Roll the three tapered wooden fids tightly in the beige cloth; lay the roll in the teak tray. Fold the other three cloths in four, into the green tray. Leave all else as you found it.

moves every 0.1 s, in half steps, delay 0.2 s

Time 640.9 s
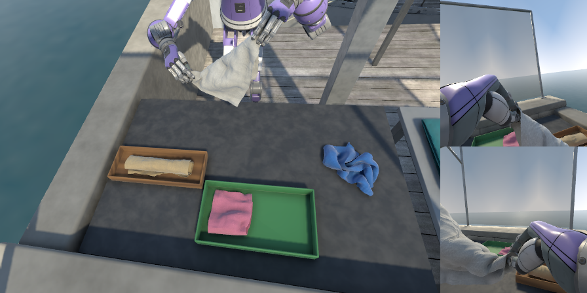C558 R455647421561568460487459410000t516544622i521557625m505555625r487551621e410665522 L514609413437567461511558581000t514461625i522450625m503453625r487453622e582648486

hold
hold
R500498500
R500500498t502522489i498483493
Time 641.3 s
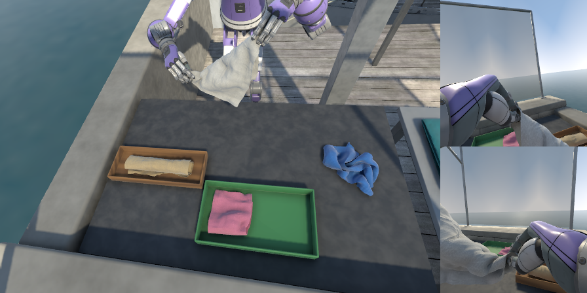C558 R455647421561568460486459410000t516544622i521557625m505555625r487551621e410665522 L514609413437567461511558581000t514461625i522450625m503453625r487453622e582648486

R502502498t501514494i499488495m500495498r500502500 L500498500
R506506500t500499500i500497499m500501500r500506500
R508506501t500492502i501501500m500503500r500508500 L500496500
R508506501t499489502i500503500m500505500r500508500 L500494500
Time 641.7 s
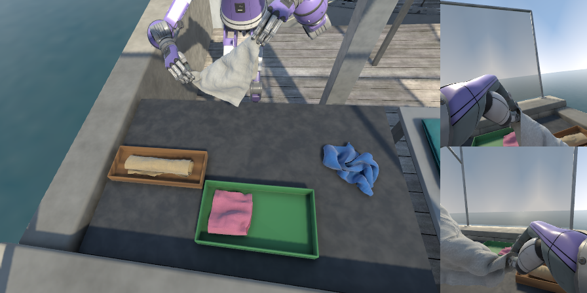C558 R456647420561568460486459410000t515544622i520557625m504555625r487551621e410665522 L514609413437567461511558581000t514461625i522450625m503453625r487453622e582648486

R506506500t499488502i500505500m499506500r500506500 L500494500
R504508500t500493501 L498496500
R502506498t500496500i500505500m500504500r500504500 L498496500
R500504500500500498500t500498500m500503500r500504500 L500494500
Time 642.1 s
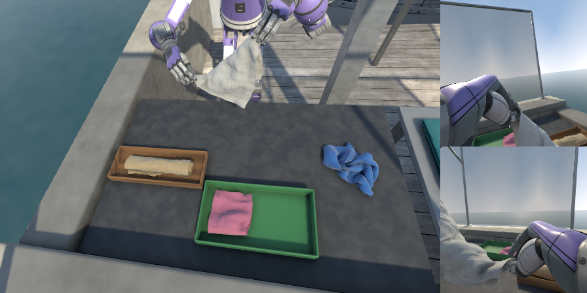C558 R457649421561568460487459410011t515534624i521559625m504560625r487560621e410666522 L514608413437567461511557581000t514461625i522450625m503453625r487453622e582648486

R498504500t500496500i500504500m500504500r500505500 L500494500
R496504502500498498500i500503500 L500494502
R494504502500498496500t500495500i500505500m500504500r500505500 L498496502
R492504501500498496500 L496496500
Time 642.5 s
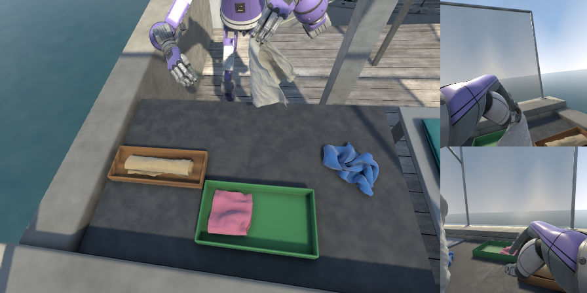C558 R457650420562567460486459410021t515529624i521565625m504565625r487566621e411667523 L514607413437567461511558581000t514461625i522450625m503453625r487453622e582647485

R490504501498498496500t500495500i500505500m500505500r500505500 L496496500
R488502503498498494500t500497500 L496496500
R485504507498498494500t500495500i500505500m500505500r500505500 L496494500
R483506513499496492500i500503500r500503500 L496492500
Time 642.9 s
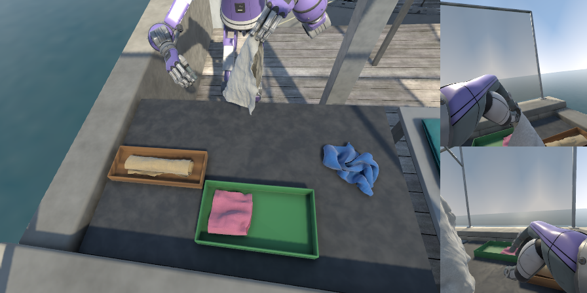C558 R455651421565565461486459410031t515524624i521570625m504570625r487571621e410667524 L514606413437567461511557581000t514461625i522450625m503453625r487453622e581646485

R478508525499496492500t500495500i500505500m500505500r500505500 L496492502
R473508536499496492500i500503500m500503500r500503500 L496492502
R473506546498496494500t500496500i500504500m500504500r500504500 L496494502
R473506548498496494500t500497500 L496494500
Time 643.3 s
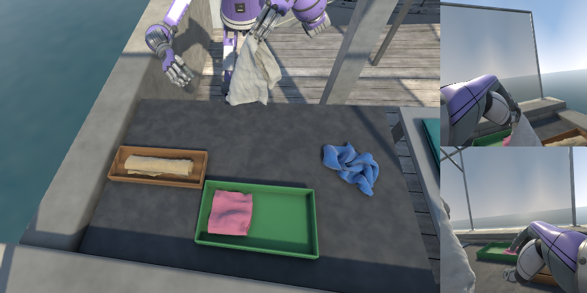C558 R451652425569561462486459410041t515519624i521575625m504575625r487576621e408668528 L513604414437567461511557581000t514461625i522450625m503453625r487453622e581645484

R473508546498496494500t500497500i500502500m500503500r500502500 L498494500
R475508542498498494500i500502500r500502500 L498494500
R482504533498498496500
R488504521
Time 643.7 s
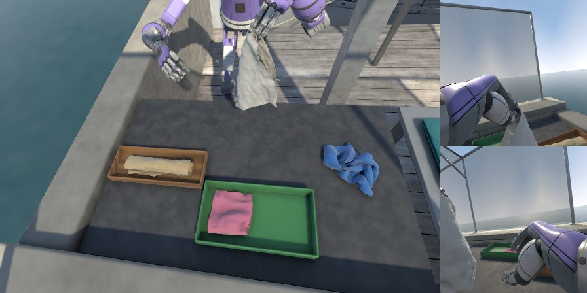C558 R446653435573557462486458410048t514515624i521578625m504579625r487579621e402670539 L512603414437567461511557581000t514461625i522450625m503453625r487453622e580644484

R495502510
hold
L500498500
hold
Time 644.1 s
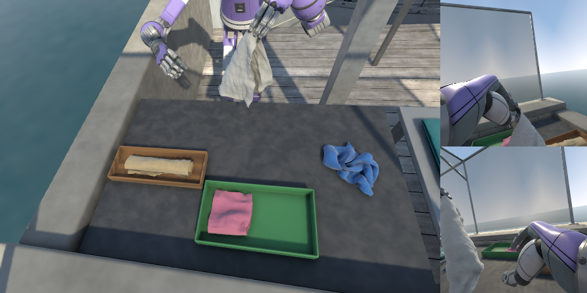C558 R444654439574556462487458410049t514515624i521579625m504579625r487580621e400671545 L512603414437567461511557581000t514461625i522450625m503453625r487453622e580644483

hold
hold
hold
hold
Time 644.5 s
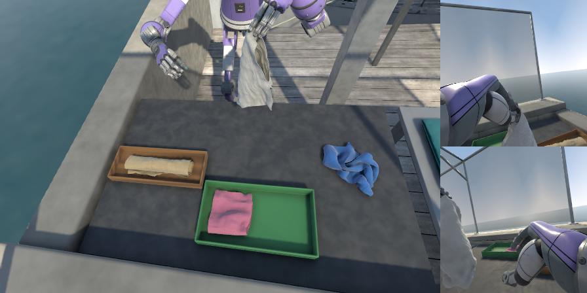C558 R444654439574556463487458410049t514515624i521579625m504579625r487580621e400671545 L512602414437567461511557581000t514461625i522450625m503453625r487453622e580644483

hold
hold
hold
hold
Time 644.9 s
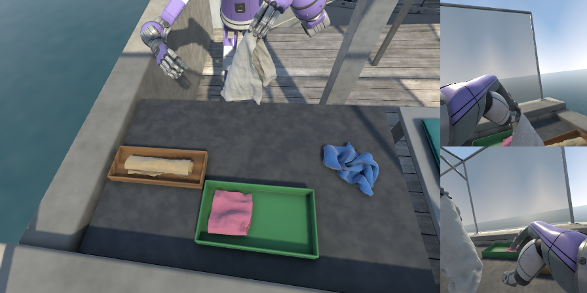C558 R444654439574556463487458410049t514515624i521579625m504579625r487580621e400671544 L512602414437567461511558581000t514461625i522450625m503453625r487453622e580644483

hold
hold
hold
hold
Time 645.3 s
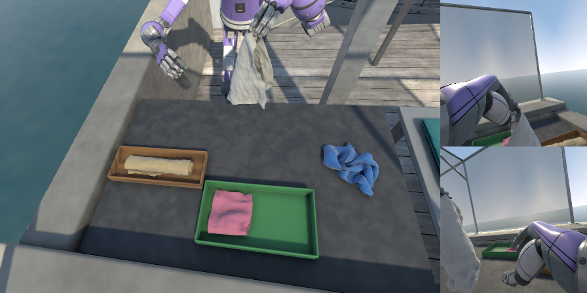C558 R444654439574556463487458410049t514515624i521579625m504579625r487580621e400671544 L512602414437567461511557581000t514461625i522450625m503453625r487453622e580644483

hold
hold
hold
hold
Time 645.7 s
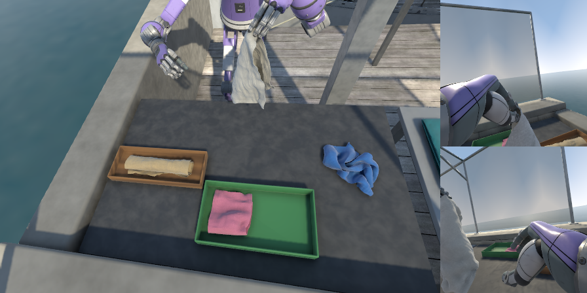C558 R444654439574556463487458410049t514515624i521579625m504579625r487580621e400671544 L512602414437567461511557581000t514461625i522450625m503453625r487453622e580644483

hold
hold
hold
hold
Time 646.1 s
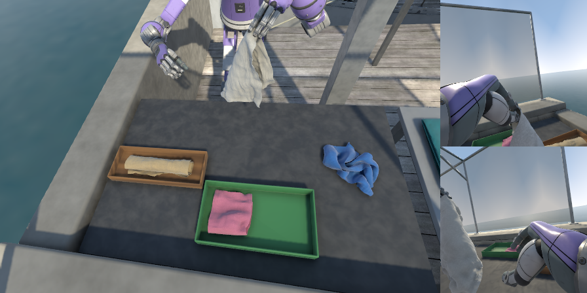C558 R444654439574556463487458410049t514515624i521579625m504579625r487580621e400671544 L512602414437567461511557581000t514461625i522450625m503453625r487453622e580644483

hold
hold
hold
hold
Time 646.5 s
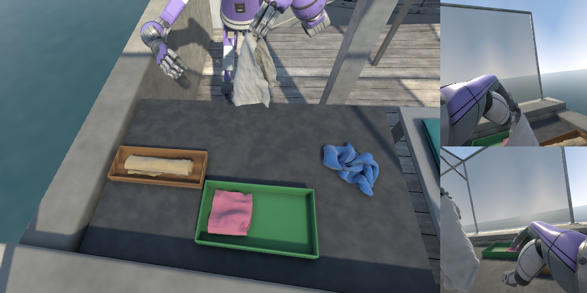C558 R444654439574556463487458410049t514515624i521579625m504579625r487580621e400671544 L512602414437567461511557581000t514461625i522450625m503453625r487453622e580644483

hold
hold
hold
hold
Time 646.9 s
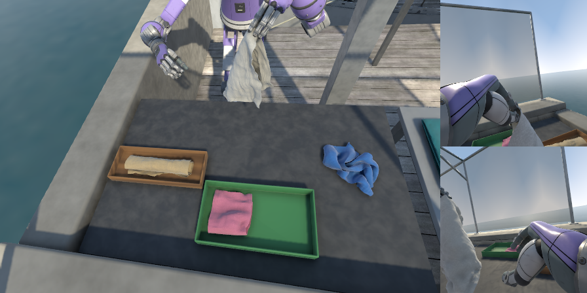C558 R444654439574556463487458410049t514515624i521579625m504579625r487580621e400671544 L512602414437567461511557581000t514461625i522450625m503453625r487453622e580644483

hold
hold
hold
hold
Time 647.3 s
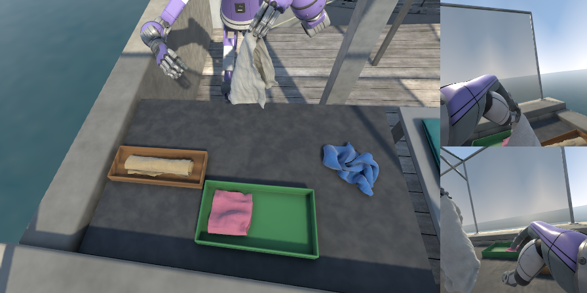C558 R444654439574556463487458410049t514515624i521579625m504579625r487580621e400671544 L512602414437567461511557581000t514461625i522450625m503453625r487453622e580644483

hold
hold
hold
hold
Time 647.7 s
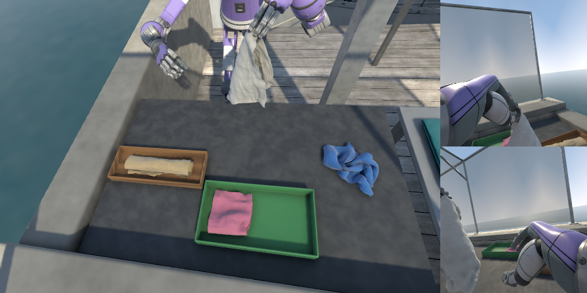C558 R444654439574556463487458410049t514515624i521579625m504579625r487580621e400671544 L512602414437567461511557581000t514461625i522450625m503453625r487453622e580644483

hold
hold
hold
hold
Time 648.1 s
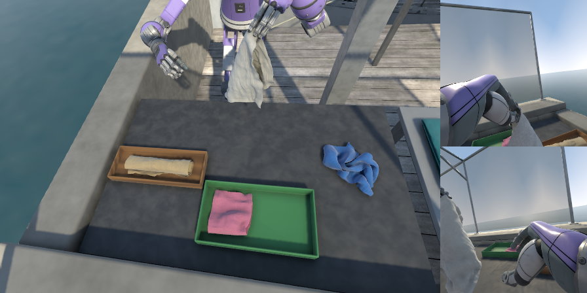C558 R444654439574556463487458410049t514515624i521579625m504579625r487580621e400671544 L512602414437567461511557581000t514461625i522450625m503453625r487453622e580644483

hold
hold
hold
hold
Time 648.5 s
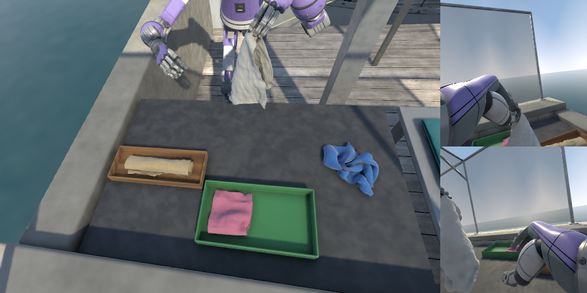C558 R444654439574556463487458410049t514515624i521579625m504579625r487580621e400671544 L512602414437567461511558581000t514461625i522450625m503453625r487453622e580644483

hold
hold
hold
hold
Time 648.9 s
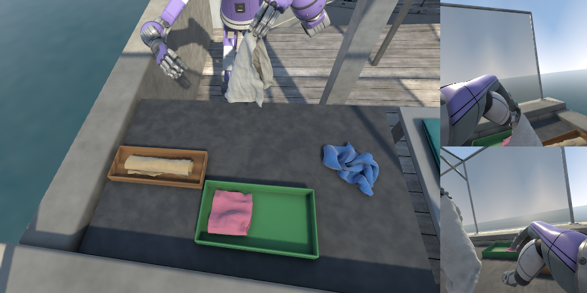C558 R444654439574556463487458410049t514515624i521579625m504579625r487580621e400671544 L512602414437567461511557581000t514461625i522450625m503453625r487453622e580644483

hold
hold
hold
hold
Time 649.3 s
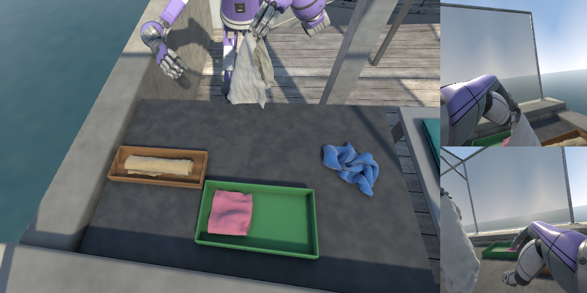C558 R444654439574556463487458410049t514515624i521579625m504579625r487580621e400671544 L512602414437567461511558581000t514461625i522450625m503453625r487453622e580644483

hold
hold
hold
hold
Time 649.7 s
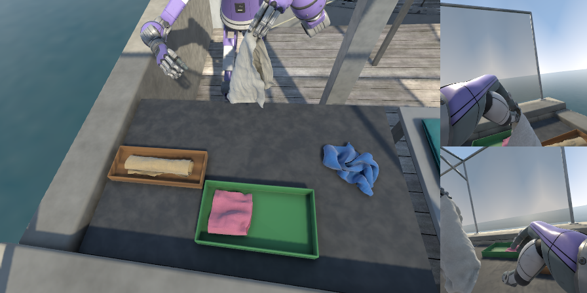C558 R444654439574556463487458410049t514515624i521579625m504579625r487580621e400671544 L512602414437567461511558581000t514461625i522450625m503453625r487453622e580644483

hold
hold
hold
hold
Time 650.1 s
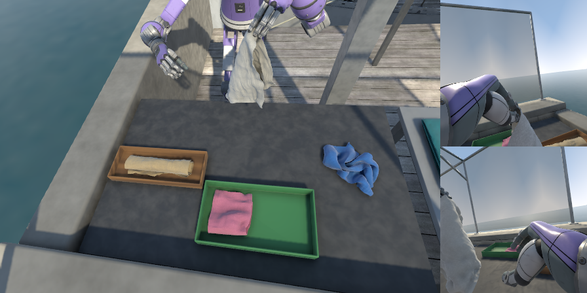C558 R444654439574556463487458410049t514515624i521579625m504579625r487580621e400671544 L512602414437567461511557581000t514461625i522450625m503453625r487453622e580644483

hold
hold
hold
hold
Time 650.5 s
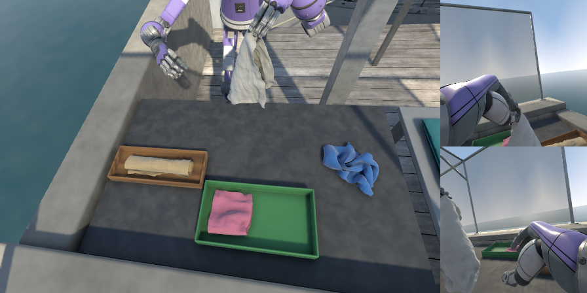C558 R444654439574556463487458410049t514515624i521579625m504579625r487580621e400671544 L512602414437567461511558581000t514461625i522450625m503453625r487453622e580644483

hold
hold
hold
hold
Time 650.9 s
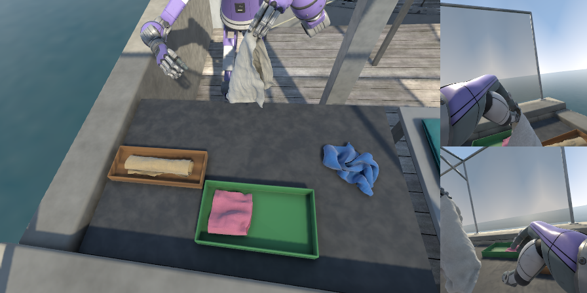C558 R444654439574556463487458410049t514515624i521579625m504579625r487580621e400671544 L512602414437567461511557581000t514461625i522450625m503453625r487453622e580644483

hold
hold
hold
hold
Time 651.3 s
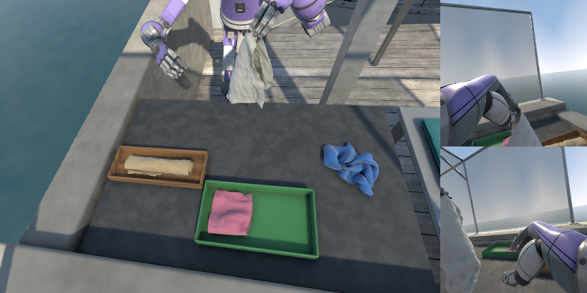C558 R444654439574556463487458410049t514515624i521579625m504579625r487580621e400671544 L512602414437567461511558581000t514461625i522450625m503453625r487453622e580644483

hold
hold
hold
hold
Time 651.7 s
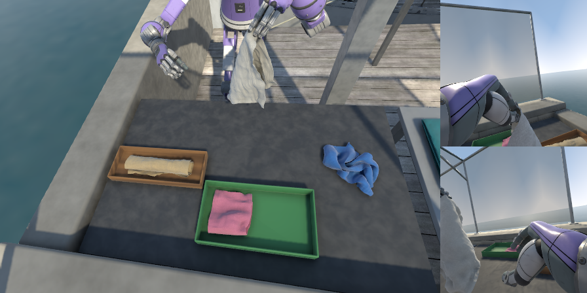C558 R444654439574556463487458410049t514515624i521579625m504579625r487580621e400671544 L512602414437567461511557581000t514461625i522450625m503453625r487453622e580644483

R502502496500500498500 L500500500500506496500
R503504492500498498500 L500500502499512492500
R505506488500498498500 L500500502497518490500
R507506486502498496500 L500500502497522490500
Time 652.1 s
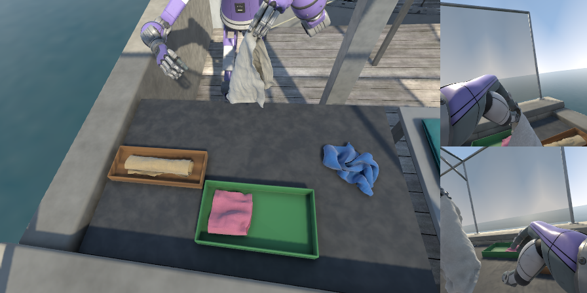C558 R444654438574556463486458410049t514515624i521579625m504579625r487580621e400671544 L512602414437568463514557581000t514461625i522450625m503453625r487453622e580644483

R507506486502498496500 L500498502497524490500
R507506486502496496500 L500498502497526490500
R507506486 L500498504495526490500
R507506486502498498500 L498498504495526490500
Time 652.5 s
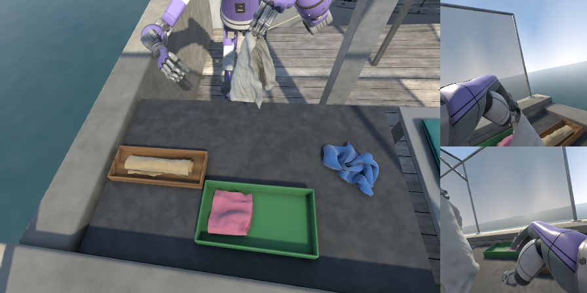C558 R445655436576554465487459410049t514515624i521579625m504579625r487580621e402672542 L512603414437572470529558576000t513461625i522450625m503453625r487453622e580641483

R507506486502498496500 L498500504495526490500
R507506486502496496500 L498500504495524492500
R509506487 L500500504494524494500
R509506487502498498500 L500498504494526494500
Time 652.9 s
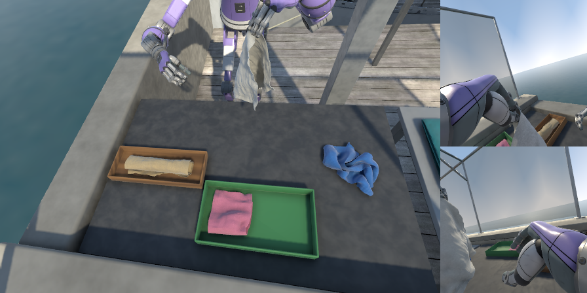C558 R447656433579553468488461409049t514515624i521579625m504579625r487580621e404672538 L511602416438576480549557565000t513461625i522451625m503453625r487453622e579637481

R507506488502498496500 L498498504492526493500
R507506488502498496500 L498500504492526493500
R509506489502496496500 L498500504492526495500
R509506489 L498500506492526495500
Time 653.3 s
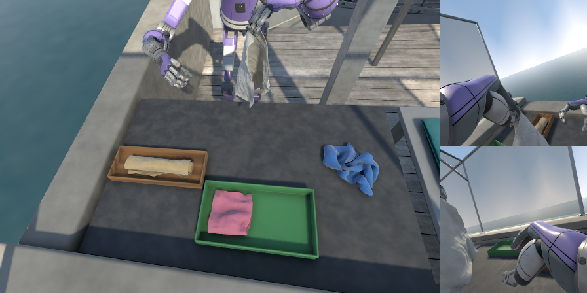C558 R449658430580551470489463408049t514515624i521579625m504579625r487580621e406672535 L511602417438578488563558551000t513461625i522451625m503453626r487453622e576634480

R509506489502498498500 L498500506492524495500
R509504489502498498500 L498500506492524495500
R509504489502498498500 L498498504492526495500
R507506488502498496500 L498500504492526495500
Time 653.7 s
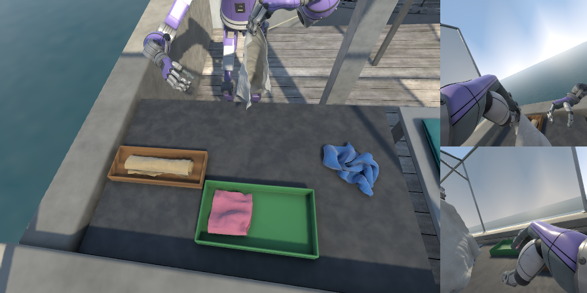C558 R451659428582550473491464407049t514515624i521579625m504579625r487580621e408672532 L511603418439579495573558535000t513461625i522451625m503453626r487453622e573630478

R509506489502496496500 L496500506490526497500
R509504491502496498500 L496500506490526497500
R509504491502498498500 L496498506490526497500
R509506491504498498500 L496500506490524497500
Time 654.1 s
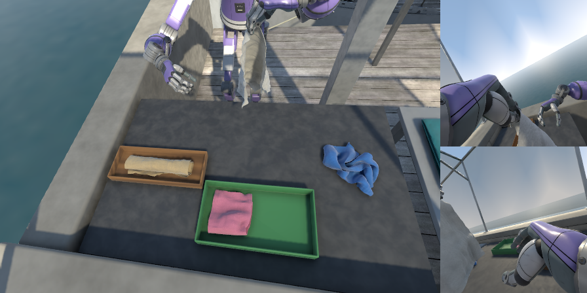C558 R453660425584549476492466406049t514515624i521579625m504579625r487580621e410672530 L510603420441581502580558516000t513461625i522451625m503453626r487453622e568623477

R509504491502498498500 L496500506490524497500
R509504491502498498500 L498500506490524499500
R507504492502498498500 L498498504494518500500
R504502494 L498500504496514500500
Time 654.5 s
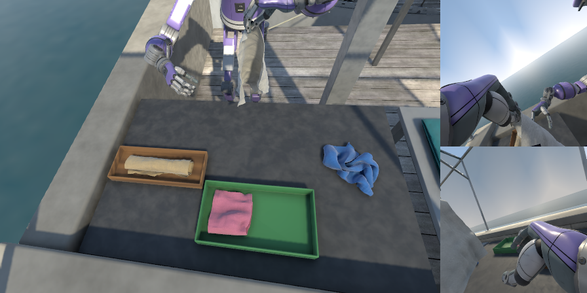C558 R455661423585548478493468406049t514515624i521579625m504579625r487580621e412672527 L509602421443582506582558496000t513461625i522451625m503452626r487453622e562614476

hold
hold
hold
hold
